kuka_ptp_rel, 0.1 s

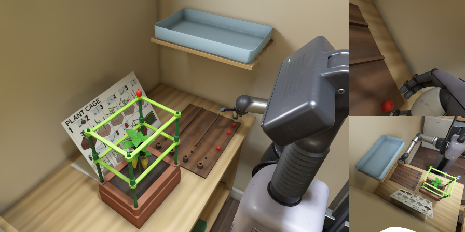R joints 102 108 61 98 -135 -61 79, 327 -589 819, 0 -1 -100, 32 -95 1, 28, tips 12 19 104, 20 60 106, 6 60 106, -9 34 56. Torso joints 738. Base. Camera 87 392 1657, 39 -65 -65, -85 -52 1

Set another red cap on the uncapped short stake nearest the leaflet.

PTP_REL {A1 -0.09, A2 -0.55, A3 -0.72, A4 -0.67, A5 0.31, A6 0.59, A7 0.27}
GRIP(28.2)
